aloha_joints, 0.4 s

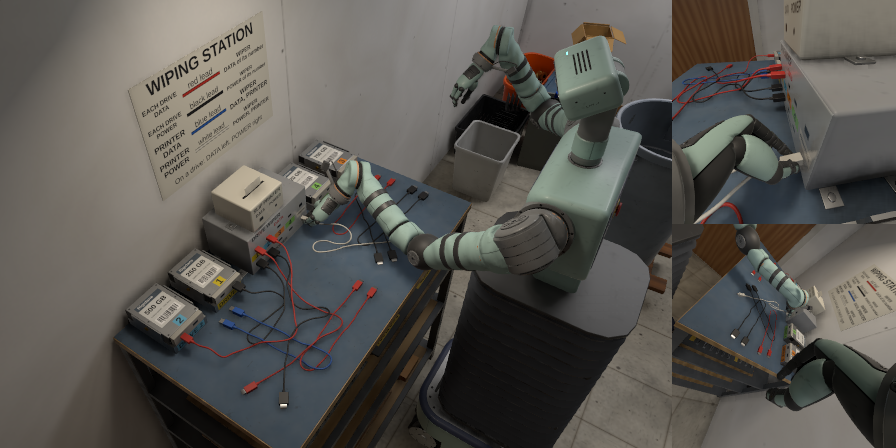R joints 33 52 15 116 134 -134 20, 417 -314 232, 16 -7 -98, 42 91 0, 8, tips 13 25 105, 13 54 105, 5 36 62. L joints 49 -2 -7 64 2 -114 172, 635 181 38, 66 1 -75, 21 -96 17, 0, tips 12 -29 104, 14 -47 105, 6 -37 53. Torso joints 289. Base. Camera -30 1049 1132, 38 -59 -71, -84 -54 0
[0.863, -0.036, -0.124, 1.123, 0.032, -1.989, 2.994, 0.00, 0.012, -0.029, 0.104, 0.014, -0.047, 0.105, 0.006, -0.037, 0.053, 0.577, 0.899, 0.262, 2.031, 2.334, -2.339, 0.357, 0.10, 0.013, 0.025, 0.105, 0.013, 0.054, 0.105, 0.005, 0.036, 0.062, 0.289, 0.000, 0.000, 0.000]

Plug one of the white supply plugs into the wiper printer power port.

[0.921, -0.082, -0.022, 1.020, -0.051, -1.943, 3.012, 0.00, 0.018, -0.064, 0.084, 0.022, -0.013, 0.083, 0.006, -0.037, 0.054, 0.581, 0.896, 0.259, 2.022, 2.331, -2.341, 0.353, 0.10, 0.013, 0.025, 0.105, 0.013, 0.054, 0.105, 0.005, 0.036, 0.062, 0.289, 0.000, 0.000, 0.000]
